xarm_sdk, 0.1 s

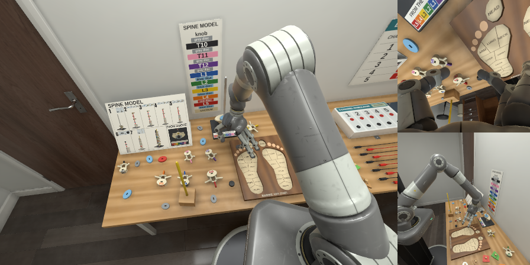R 468 300 117, -24 5 -97, -29 -96 2, 60, tips 0 -43 167, 30 124 157, 0 41 169, -30 124 157. Base. Camera -63 246 858, 59 24 -77, 28 -96 -8
arm.set_servo_cartesian([468.3, 300.4, 117.2, 178.8, 14.0, -17.1])
arm.set_gripper_position(337)
arm.move_thumb(0.0, -42.7, 166.6)
arm.move_index(30.3, 124.3, 156.9)
arm.move_middle(0.0, 41.0, 169.1)
arm.move_ring(-30.3, 124.3, 156.9)
base.move(0.0, 0.0, 0.0)

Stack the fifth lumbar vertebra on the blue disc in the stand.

arm.set_servo_cartesian([410.9, 324.6, 102.2, 177.2, 8.1, 3.2])
arm.set_gripper_position(338)
arm.move_thumb(0.0, -42.8, 166.5)
arm.move_index(30.3, 123.6, 157.7)
arm.move_middle(0.0, 40.9, 169.2)
arm.move_ring(-30.3, 123.6, 157.7)
